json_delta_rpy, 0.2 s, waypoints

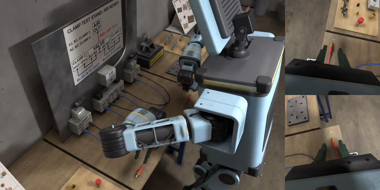R 273 -277 91, 0 -59 -81, -100 -1 1, 39. L 272 297 91, 0 59 -80, 100 -2 -1, 35. Base. Camera -71 878 1082, 38 -64 -67, -86 -51 1

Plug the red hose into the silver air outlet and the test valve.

{"right": {"position": {"x": -1.9, "y": -3.3, "z": -19.0}, "rotation": {"roll": 0.0, "pitch": 0.0, "yaw": 2.5}, "grip": 0.29}, "left": {"position": {"x": 0.8, "y": 2.7, "z": -19.0}, "rotation": {"roll": 0.0, "pitch": 0.0, "yaw": 1.0}, "grip": 0.29}, "base": {"forward": -0.2, "left": 0.0, "turn_left": 0.0}}
